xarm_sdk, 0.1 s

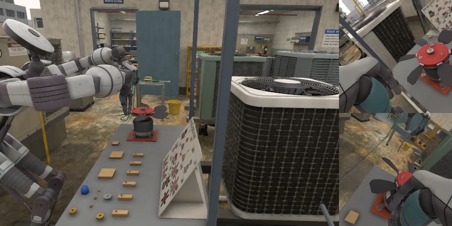R 631 -28 237, -1 -1 -100, 22 98 -2, 9, tips 22 43 153, 34 73 154, 9 71 154. L 637 413 330, 1 0 -100, -89 46 0, 27, tips 21 -35 153, 34 -81 155, 9 -82 155. Base. Camera 752 -1294 637, 10 94 -31, 99 -10 2
right.set_servo_cartesian([631.3, -28.3, 236.5, -179.0, -0.6, 167.6])
right.set_gripper_position(61)
right.move_thumb(21.9, 43.1, 153.2)
right.move_index(34.0, 72.9, 153.8)
right.move_middle(9.0, 71.3, 154.4)
left.set_servo_cartesian([637.5, 413.2, 330.1, -179.8, 0.3, -117.1])
left.set_gripper_position(190)
left.move_thumb(21.3, -34.7, 152.9)
left.move_index(33.8, -81.2, 154.6)
left.move_middle(9.1, -82.0, 154.8)
base.move(0.0, 0.0, 0.0)

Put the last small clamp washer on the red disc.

right.set_servo_cartesian([645.5, 42.5, 245.7, -179.7, 0.1, 158.9])
right.set_gripper_position(0)
right.move_thumb(22.3, 51.1, 150.2)
right.move_index(33.1, 70.2, 153.1)
right.move_middle(8.7, 67.2, 152.6)
left.set_servo_cartesian([637.4, 413.2, 329.7, -179.8, 0.3, -117.1])
left.set_gripper_position(189)
left.move_thumb(21.5, -35.0, 153.1)
left.move_index(33.3, -81.4, 154.6)
base.move(-0.1, -0.1, 0.0)
